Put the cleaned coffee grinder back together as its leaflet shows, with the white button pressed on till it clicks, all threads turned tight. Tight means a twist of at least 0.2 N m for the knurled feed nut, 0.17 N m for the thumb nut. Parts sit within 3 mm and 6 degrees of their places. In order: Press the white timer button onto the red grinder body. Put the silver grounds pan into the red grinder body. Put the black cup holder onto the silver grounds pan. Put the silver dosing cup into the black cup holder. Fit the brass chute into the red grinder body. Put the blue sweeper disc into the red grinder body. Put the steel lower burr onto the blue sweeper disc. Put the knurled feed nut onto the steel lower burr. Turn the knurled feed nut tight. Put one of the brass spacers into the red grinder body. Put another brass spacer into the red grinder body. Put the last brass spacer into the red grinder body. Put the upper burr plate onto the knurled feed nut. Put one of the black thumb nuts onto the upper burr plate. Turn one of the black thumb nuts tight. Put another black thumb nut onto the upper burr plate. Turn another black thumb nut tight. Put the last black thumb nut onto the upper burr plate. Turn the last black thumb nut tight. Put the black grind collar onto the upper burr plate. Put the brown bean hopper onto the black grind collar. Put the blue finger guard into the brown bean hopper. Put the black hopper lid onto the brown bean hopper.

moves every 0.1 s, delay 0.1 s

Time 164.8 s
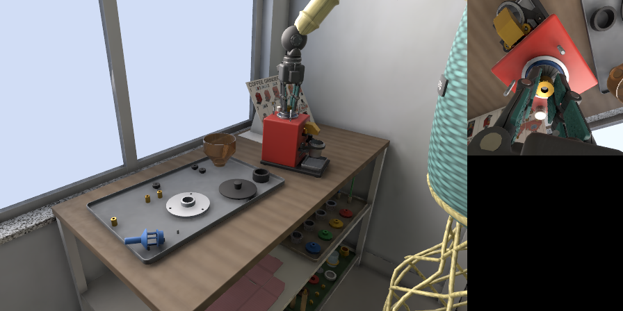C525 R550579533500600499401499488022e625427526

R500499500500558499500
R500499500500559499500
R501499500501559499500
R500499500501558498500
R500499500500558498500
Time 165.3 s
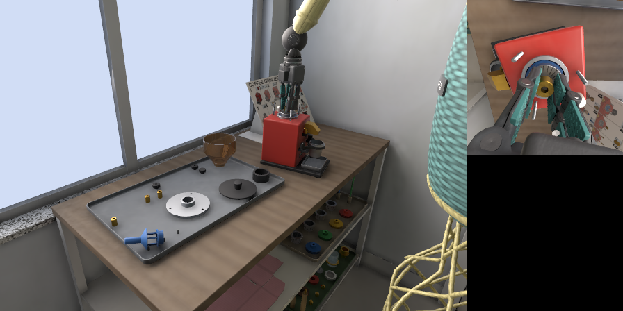C525 R550579533499600499455500589022e605416513

R500499500500558499500
R501498500500558499500
R500498500500558499500
R500498500500559499500
R500498500500559499500
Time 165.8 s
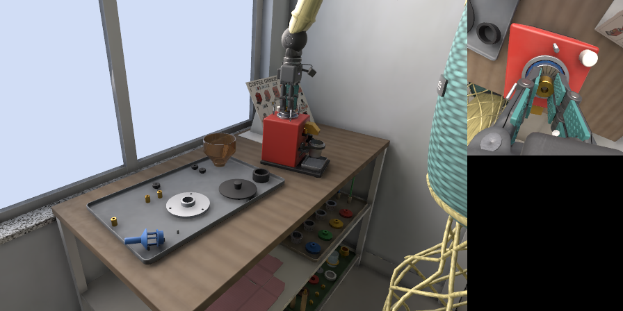C525 R550579533499600500560501580022e588412500

R500498500500558499500
R500498500500558499500
R500498500500558499500
R500498500500557499510
R500498500500540499509
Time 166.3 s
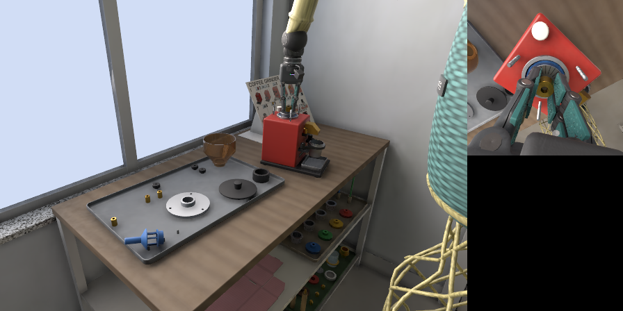C525 R550579533499600499598501480022e573412489

R500499499500517499500
hold
hold
R500500499500482500500
R500499499500458500500
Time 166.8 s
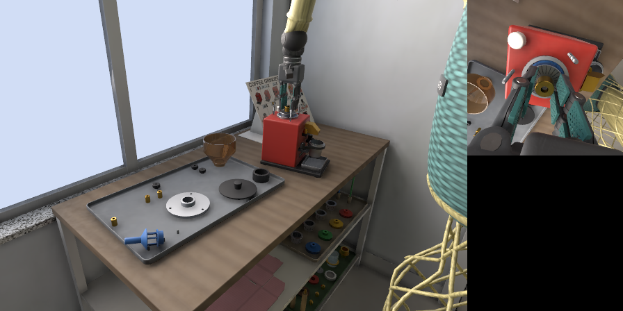C525 R550579534500600500584500446031e567413484

R501499500500444500500
R501500500500441500500
R500500499500442500500
R499500499500442500500e529500523
R499499499500442500500
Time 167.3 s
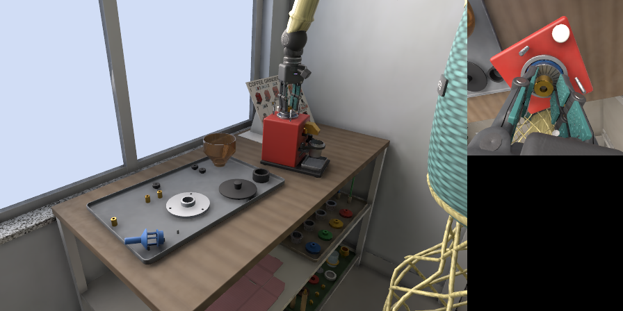C525 R550579533500600500592500540031e580411494

R501500500500442500500
R501500500499442500500
R499500500499442500500
R499500500500443501500
R500500499500443501500
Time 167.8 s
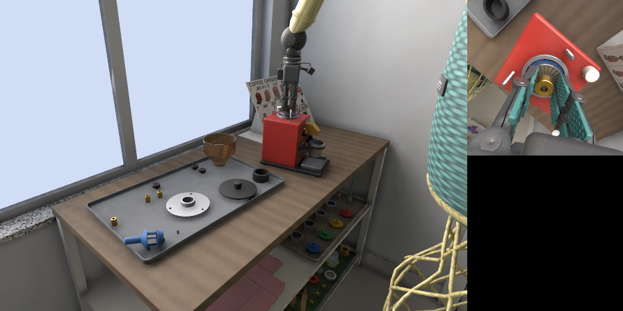C525 R550579534500600499503501600031e596414507

R500499499500442500500
R500500499500442500500
R500500500500442500500
R500500500500442500500
R500500499500443500500e537524524
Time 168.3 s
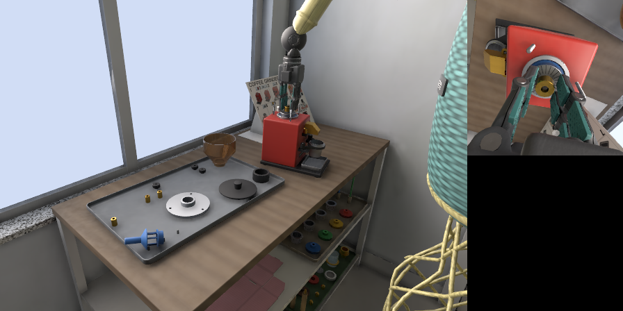C525 R550579533500600500412500547031e615421520

R500500499500444500500
R500500499499446500500
R499500499499447500500
R499500499500447500500e524521514
R500499499500447501500
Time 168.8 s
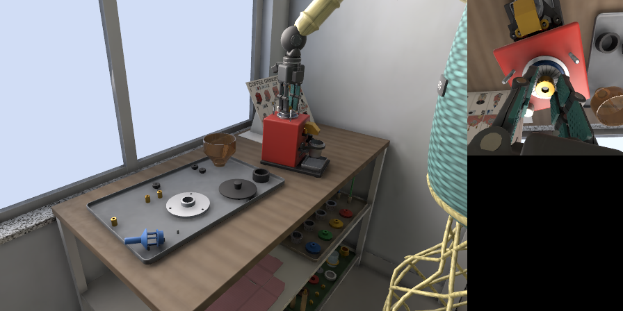C525 R550579533501600499416500445031e632434531

R500499499500454501500
R500500499500474500500e510511506
R499500499
hold
R500499499500500500500
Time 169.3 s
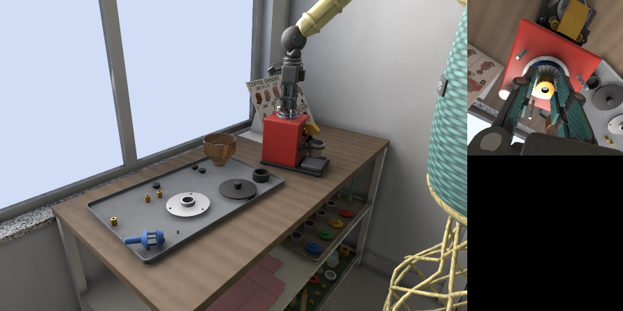C525 R550579533500600500465500406031e640441535

hold
hold
R500500499500500500483
hold
hold
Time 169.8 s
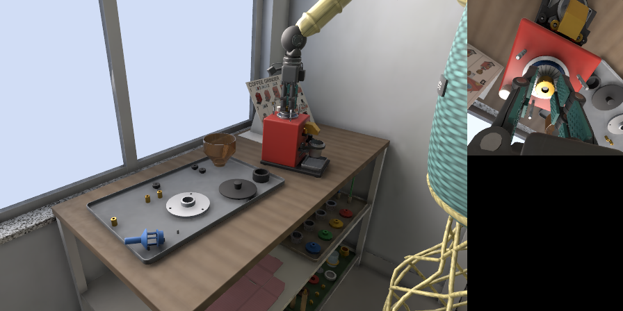C525 R550579533500600500466500406029e640441535

hold
R500500500500507500500
R500500500500528500500
R500500500500546500500
R500500500500552500500e480480488
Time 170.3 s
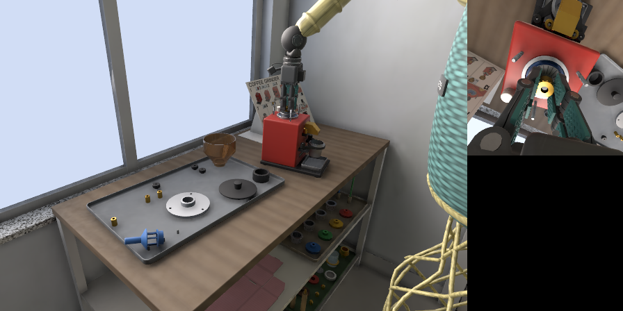C525 R550579533500600500456500410022e638439534

R500499500501553499500e478480487
R500499500501554499500
R500499500500555500500
R500499500500556499500
R500499500501558499500
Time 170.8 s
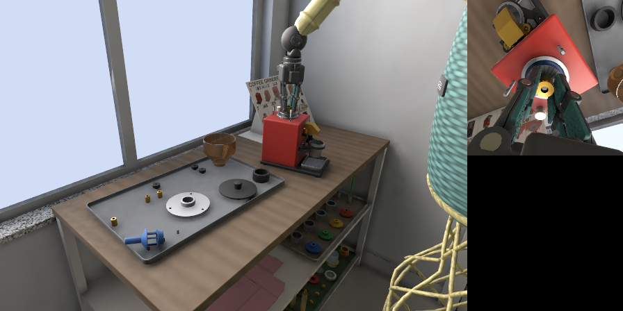C525 R550579533500600499401499488022e626428526

R500499500501558499500
R500499500501558499500
R500499500501558499500
R500499500500558498500
R500499500500558498500
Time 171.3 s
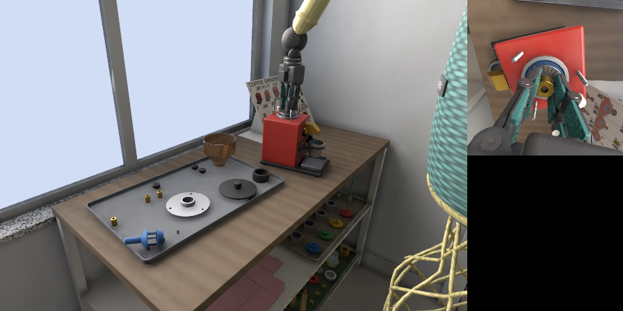C525 R550579533499600500455500589022e606417513

R501499500500559499500
R500499500500559499500
R500498500500558499500
R500498500500558499500
R500498500500558499500e473498479
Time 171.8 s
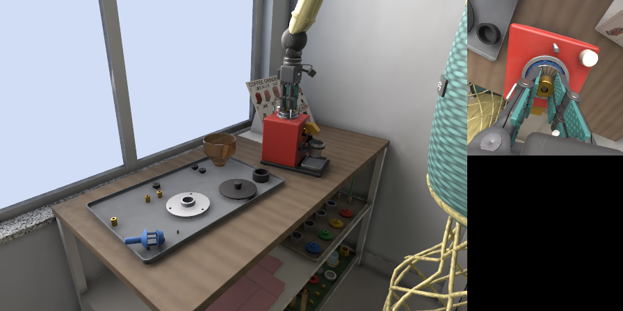C525 R550580533499600499561501579022e588412501

R500498500500558499500
R500498500500558499500
R500498500500558499500
R500498500500558499510
R500498500500541499509
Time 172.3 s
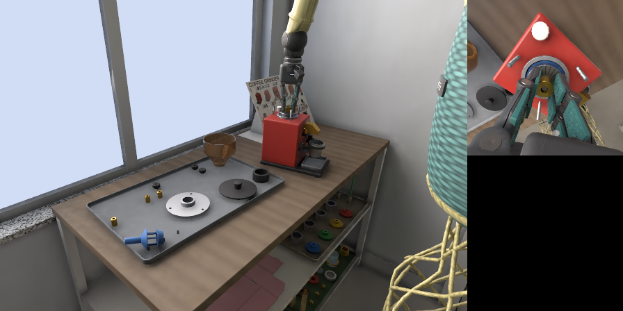C525 R550580533499600499598501480022e574412490

R500498499500516499500
R500500499500503499500
R500500500500499499500
R500500499500482500500
R500500499500458500500
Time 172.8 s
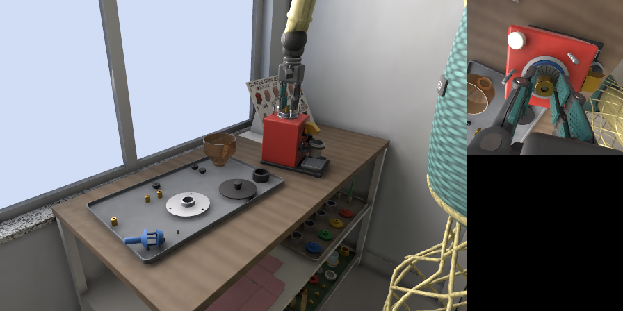C525 R550579534500600500585500447031e568413485

R501500500500445500500
R501500500500442500500
R500500499500441500500
R500500499500442500500
R499499499500442500500e530502523
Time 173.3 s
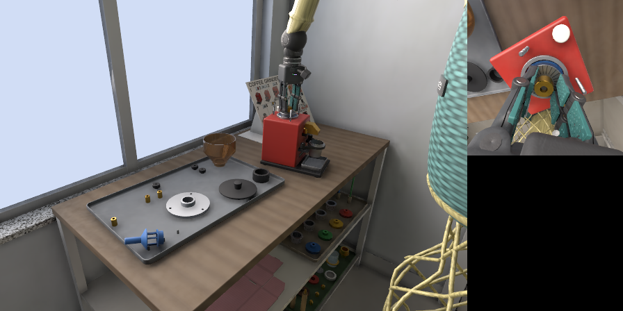C525 R550580533500600500592500540031e581412495

R500499500500442500500
R501500500499442500500
R500500500499442500500
R500500500500442501500
R500500499500442501500
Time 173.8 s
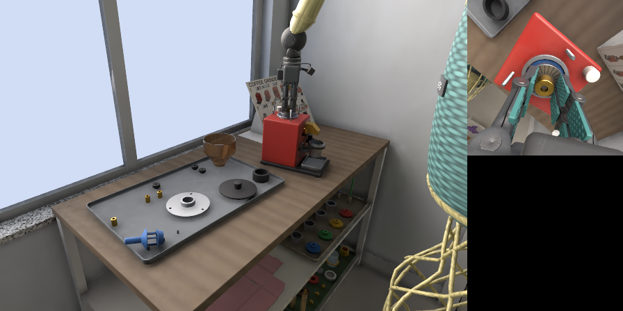C525 R550579533501600499504501600031e598414508

R500499499500443500500
R500500500500443500500
R499500500500442500500
R499500499500442500500
R500500499500443500500
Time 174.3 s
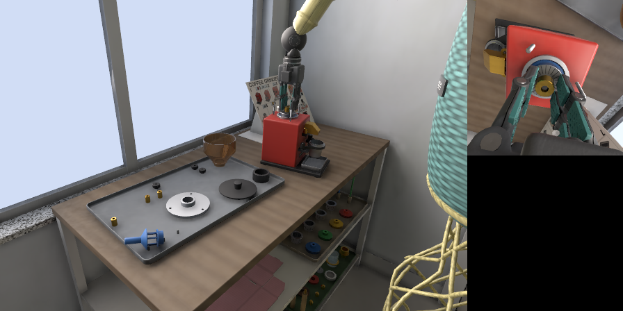C525 R550579533500600500418500557031e616422521

R501500499500444500500e534525522
R500500499500445500500
R500500499499446500500
R499500499499447500500e524523514
R499500499500447500500
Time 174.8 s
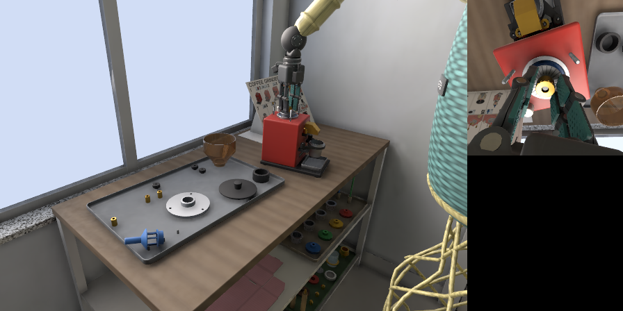C525 R550579533500600500416500445031e633434531

R500499499500454500500e517517509
R500499499500474500500
hold
hold
hold
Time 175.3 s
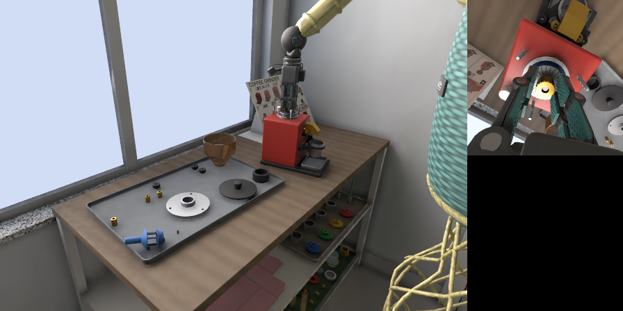C525 R550579534500600500466500406031e640442535

hold
R500500500500500500483
hold
hold
R500499500
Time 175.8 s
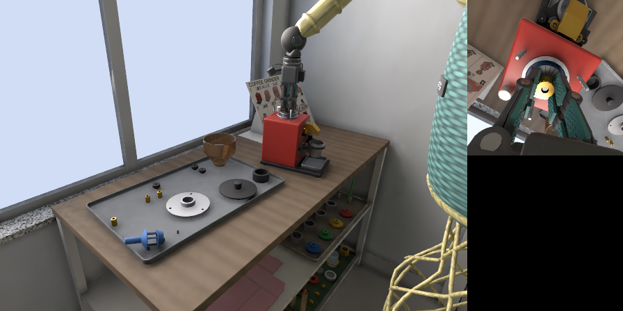C525 R550579533500600500466500406022e640442535

R500499500500507500500
R500499500500527500500
R500499500501545500500e486483491
R500499500501553500500
R500499500501554500500
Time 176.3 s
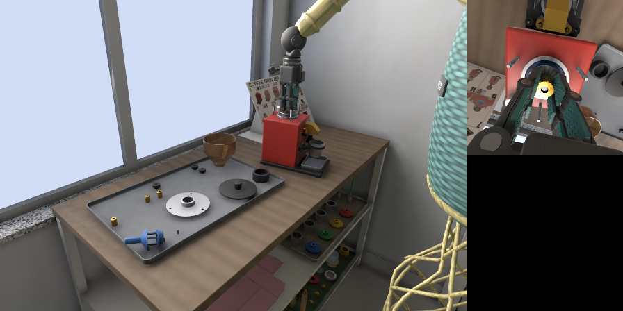C525 R550580533500600499434500425022e637438533

R500499500501554500490
R500499500501555499500e473477483
R500499500501557499500
R500499500501558499500
R500499500500558499500
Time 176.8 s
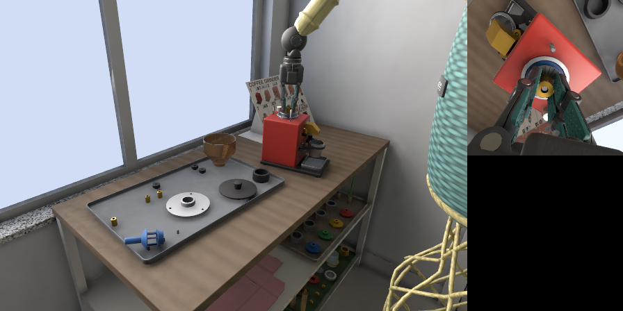C525 R550580533499600499402500521022e623426525

R500499500500558499500
R501498500501558499500
R500498500501559498500
R500498500500559498500
R500498500500558499500
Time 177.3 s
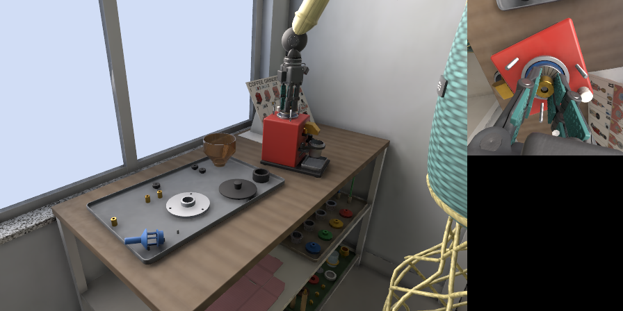C525 R550580533499600499476500597022e603416511

R500498500500558499500
R500498500500558499500
R500498500500558499500
R500498500500559499500
R500498500500559499500e472498478
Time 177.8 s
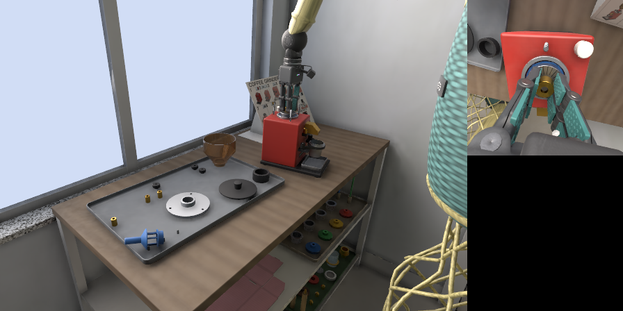C525 R550580533499600499576501564022e587412499

R500498500500558498500
R500498500500558498500
R500498499501558499510
R500497499501541499509
R500497500500516499500
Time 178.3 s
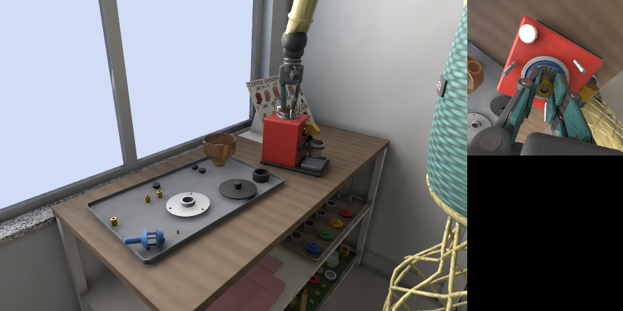C525 R550580533499600500591501459022e572413488

R500500499500503499500
R500501500500499499500
R500500500500482500500
R500500499500458500500
R501500499500445500500
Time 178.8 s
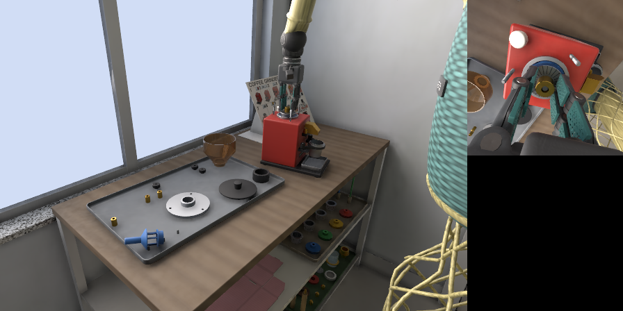C525 R550580534500600500590500456031e571413487

R501500500500442500500
R500500500500442500500e530499524
R500500499500442500500
R500499500499442501500
R500500499499442500500
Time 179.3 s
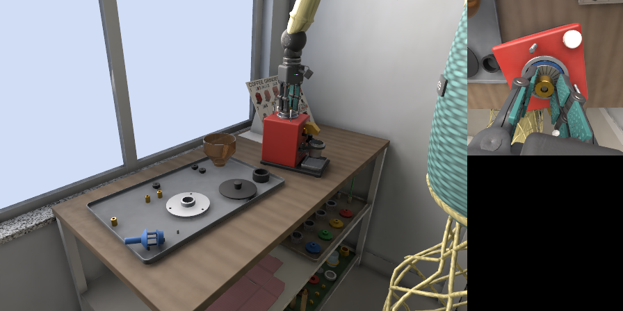C525 R550580533500600500580500559031e585412498

R500500500500442500500
R499500500500442500500
R500499499500442500500
R501499499500442501500
R500500499500442501500
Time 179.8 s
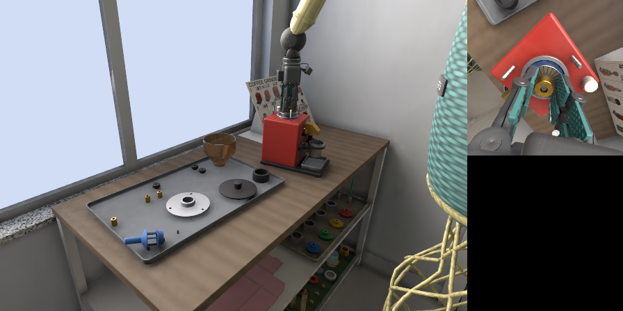C525 R550580533501600500481500598031e602416511

R500501500500442500500
R500500500500443500500
R500499499500443500500e538523524
R500500499500443500500
R500500499500444500500
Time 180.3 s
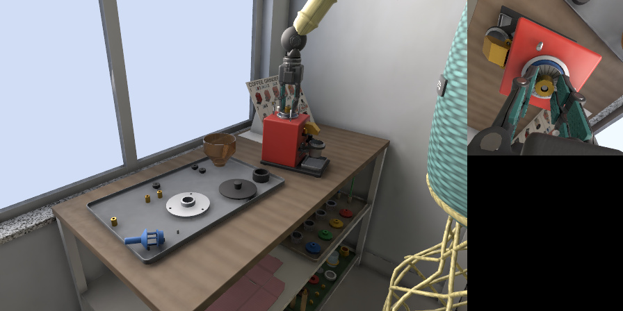C525 R550580533500600500404500527031e622425524

R499500499500445500500
R499500499500446500500e526524516
R500500499500447500500
R501500500499447500500e520521512
R500499499499454500500e517519510
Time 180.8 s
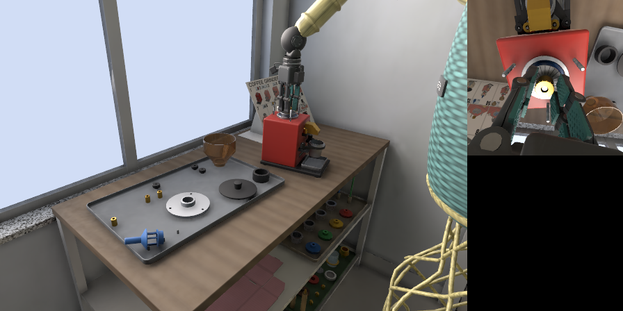C525 R550580533500600500422500437031e636438533

R499499499500474500500
hold
hold
hold
hold
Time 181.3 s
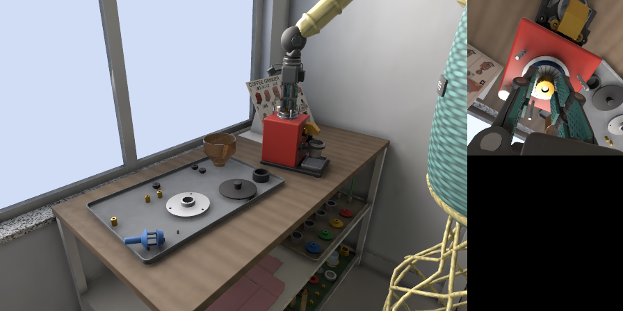C525 R550580533500600500465500406031e641442536

R500500500500500500483
hold
hold
R500500500
R500500500500501500500
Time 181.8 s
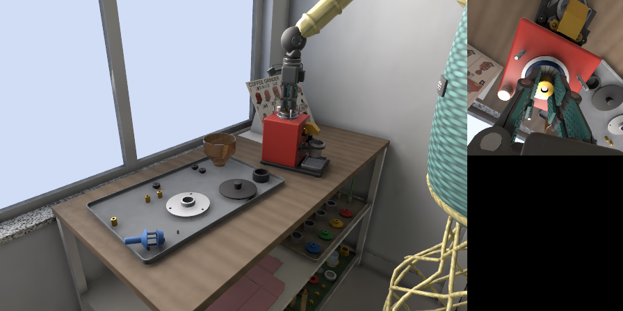C525 R550580533500600500465500406022e641443536

R500500500500516500500
R500500500501538500500e488487493
R500500500501550500500
R500500500501553500500
R500500500501554500500e476478486
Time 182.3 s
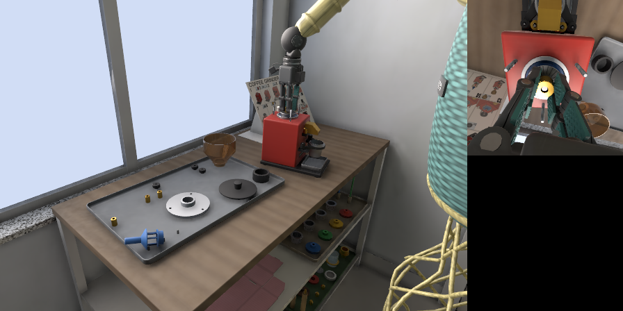C525 R550580533500600499426500432022e636438533

R500500500501555499500
R500500500500556499500
R500500500500557499500
R500499500501558499500e464476477
R500499500501559499500
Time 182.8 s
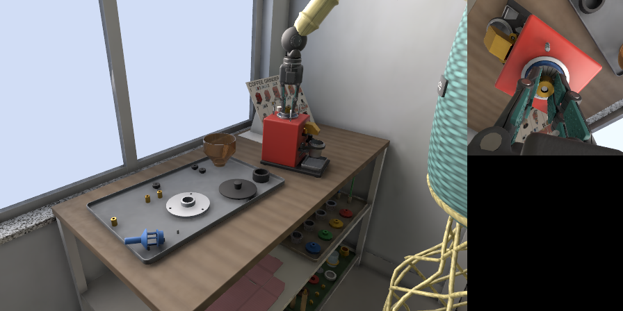C525 R550580533499600499405500531022e622426524

R500499500501558499500
R500499500500558499500
R500499500500558498500
R500499500500558498500
R500499500500559499500
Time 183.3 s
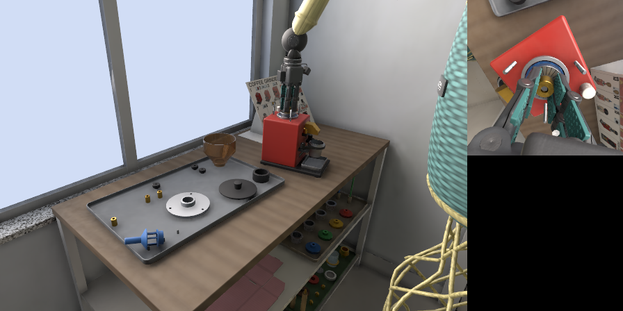C525 R550580533499600499487501599022e603416511

R500499500501558499500
R500499500500558499500
R500499500500558499500
R500498500500558499500
R500498499500558499500
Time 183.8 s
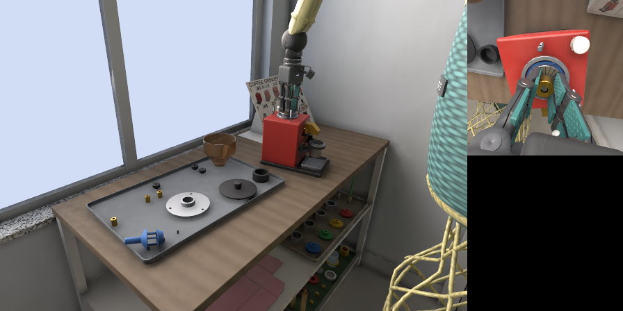C525 R550580533499600499583501555022e586413499

R500498499500558499500
R500498499500558498500e471501477
R500498499500551498510
R500498499501528499509
R500498500501508499500
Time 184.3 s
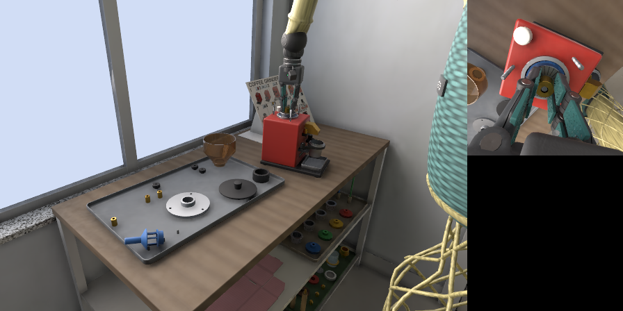C525 R550580533500600499592500460022e572413489

R501500500
R501501500500492500500
R500501499499472500500
R500500499499453500500
R500499500500446500500
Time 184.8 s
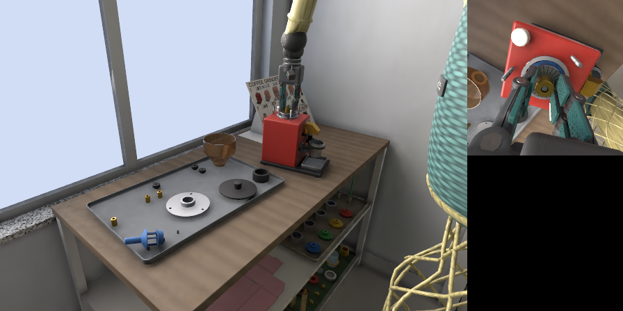C525 R550580533500600500593500463031e573413489

R500499500500446500500
R500500499500446500500
R500500499500445501500
R500500500500445501500
R500500500500446500500
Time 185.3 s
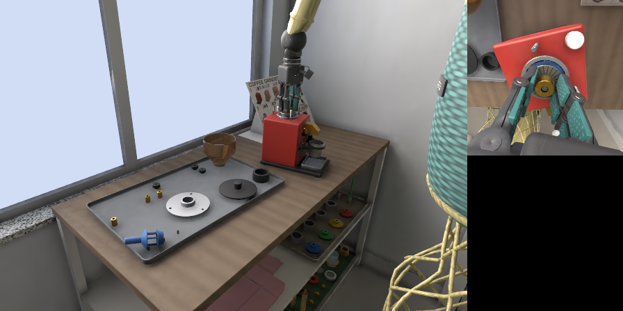C525 R550580533500600500579500562031e586412500

R500499500500446500500
R500499499500453500500e527506519
R500500499500474500500
R500500500500493500500
R499499499
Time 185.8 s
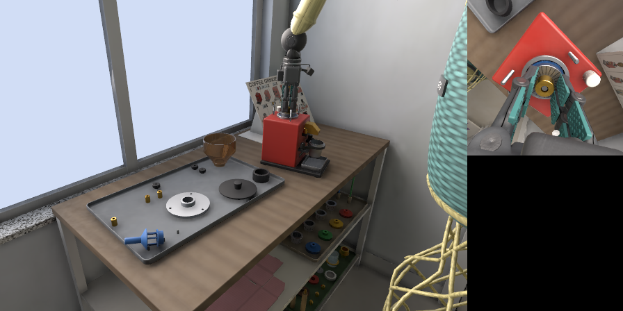C525 R550580533500600500505500600031e599415509

hold
hold
R501500500500500500483
R500500500
hold
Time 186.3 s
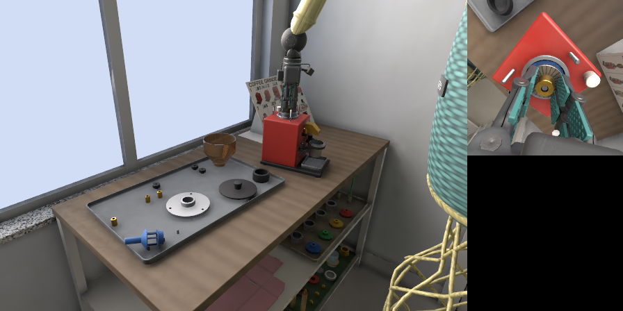C525 R550580533500600500504500600031e599415509

hold
R499499500500501500500
R499499500500517500500
R499499499501539500500
R499499499501552500500
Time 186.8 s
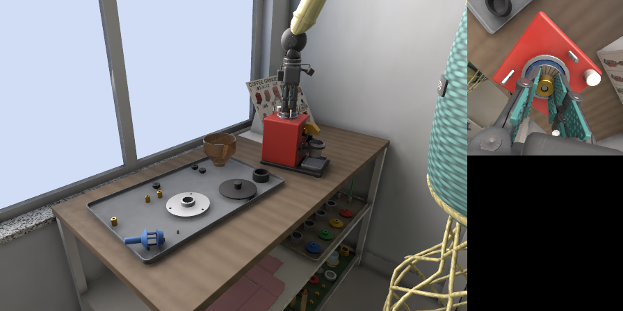C525 R550580533500600499514501599024e598415508

R499499500501555500500
R500499500501544499500
R500500500500495500500
hold
hold
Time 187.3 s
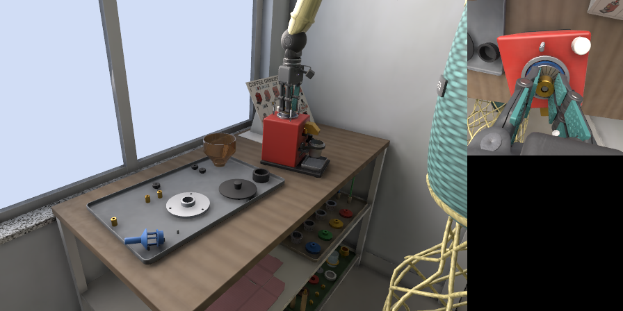C525 R550580533500600500569500572024e588413501

hold
hold
R500500499500499500510
hold
hold
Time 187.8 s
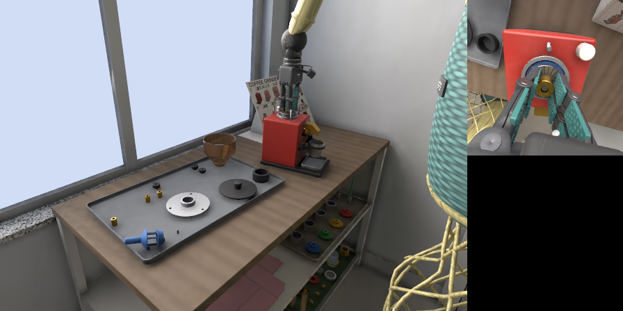C525 R550580533500600500564500577024e589413502

hold
R499498498
R499490498
R497479498
R484474490
